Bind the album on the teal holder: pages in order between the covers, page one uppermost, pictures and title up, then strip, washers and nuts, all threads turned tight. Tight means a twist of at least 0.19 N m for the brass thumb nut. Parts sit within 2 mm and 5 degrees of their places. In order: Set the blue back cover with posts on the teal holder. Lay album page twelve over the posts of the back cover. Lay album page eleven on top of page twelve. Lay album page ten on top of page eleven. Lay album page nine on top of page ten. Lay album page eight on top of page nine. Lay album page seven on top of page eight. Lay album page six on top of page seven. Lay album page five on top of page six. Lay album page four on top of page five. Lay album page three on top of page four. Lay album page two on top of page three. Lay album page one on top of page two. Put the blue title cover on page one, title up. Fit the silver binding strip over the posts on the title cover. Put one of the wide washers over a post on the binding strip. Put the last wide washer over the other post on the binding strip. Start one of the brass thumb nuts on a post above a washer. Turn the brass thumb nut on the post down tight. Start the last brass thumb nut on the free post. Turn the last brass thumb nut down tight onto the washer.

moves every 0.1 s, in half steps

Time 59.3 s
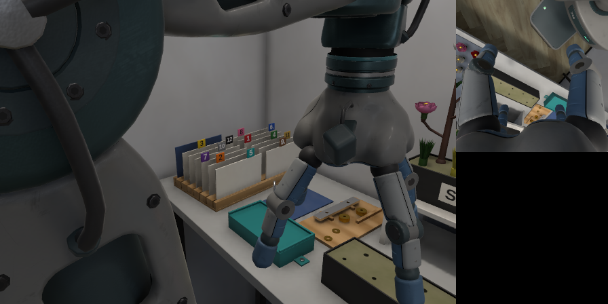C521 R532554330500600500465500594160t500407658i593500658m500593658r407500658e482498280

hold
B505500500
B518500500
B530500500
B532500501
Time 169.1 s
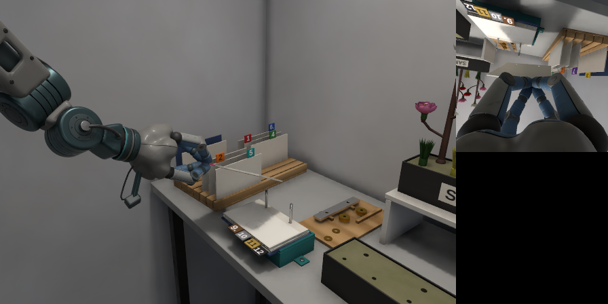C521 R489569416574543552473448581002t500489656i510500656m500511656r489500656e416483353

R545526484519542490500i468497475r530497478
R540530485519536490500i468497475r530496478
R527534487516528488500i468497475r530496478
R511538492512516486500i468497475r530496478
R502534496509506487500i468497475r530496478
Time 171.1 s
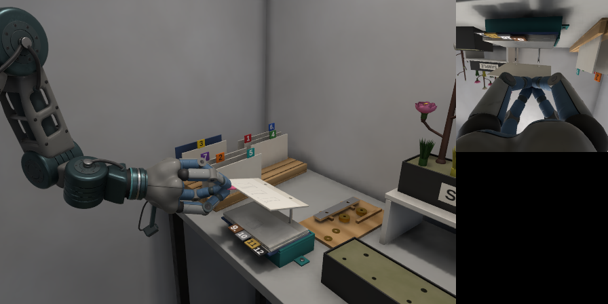C521 R497581411590524536487436575002t500489656i510500656m500511656r489500656e418506386

Ri468496475r530496479
Ri468496475r530496479
Ri467496475r530496479
R503504499i467496475r530496479
R504508497498502499500i467496475r530496479
R504510497i467496475r530496479
R501512498i467496475r530496479
R500510500i467496475m500473480r530496479
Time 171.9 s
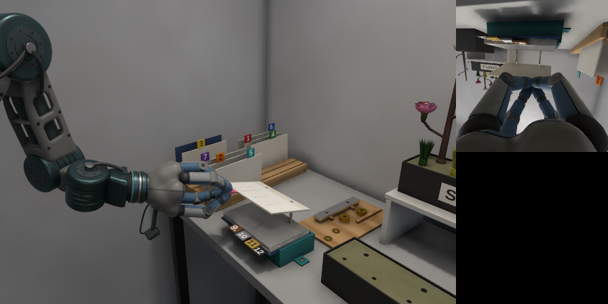C521 R498583411591524535487436576002t500489656i510500656m500511656r489500656e419508387

R499506502i467496475r530496479
R499508502i467496475r530496479
R500510500i467496475r530496479
R501510498i467496475r530496479
R501510498i467496474r530496478
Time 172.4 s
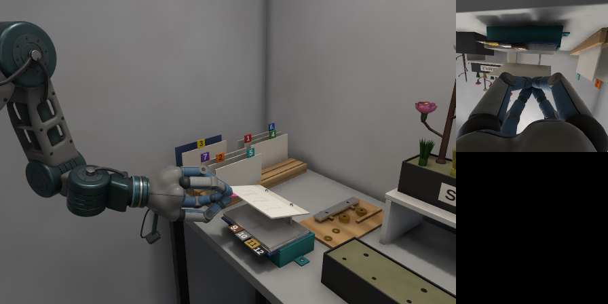C521 R498585411591524535487436576003t500489656i510500656m500511656r489500656e419511388

R500510500i467496474r530496478
R499508502i467496474r530496478
R500506500i467496474r530496478
R501506498i467496474r530495478
R501506498i467496474r530495478
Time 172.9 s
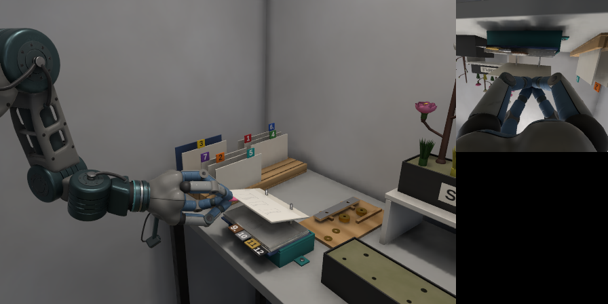C521 R498587411591524535487436576002t500489656i510500656m500511656r489500656e420513389

R500506500i467496474r530495478
R498504499i467496474r530495478
Ri467496474r530495478
Ri467496474r530495478
R500500500i467496474r530495478
Rt500516490i471497479m500477484r526497483
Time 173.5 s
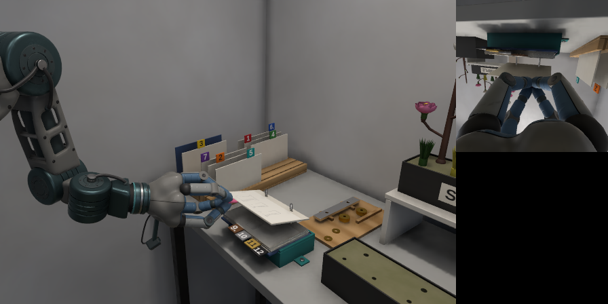C521 R498588411591524535487436576003t500489656i510500656m500511656r489500656e420514390

R501508498t500507496i487498493m500490494r511498494
R502520496t500499500i501500500m500501500r499500500
R502526496t500497500i503500500m500503500r497500500
R504524497t500496500i504500500m500504500r495500500
R504518497t500492500i508500500m500508500r492500500
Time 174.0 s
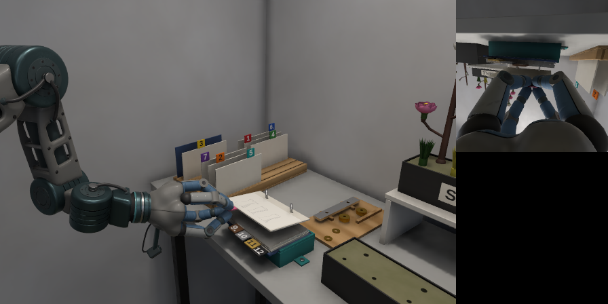C521 R498594410591524535487436576011t500485656i514500657m500515656r485500656e421519392

Rt500491501i509500500m500509501r491500501
R492500493r494500501
R482498488t500498501i503500501m500502502r498500501
R478500486m500500501
R480500487
